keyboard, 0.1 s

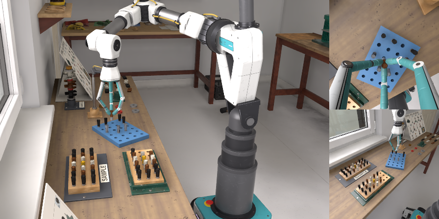R -211 601 1477, 0 100 0, 80 0 60, 7, tips 0 -9 198, 9 5 199, -9 6 199. Base. Camera 700, 1 37 93, 100 -2 0

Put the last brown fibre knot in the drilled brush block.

> d11 s20 x7
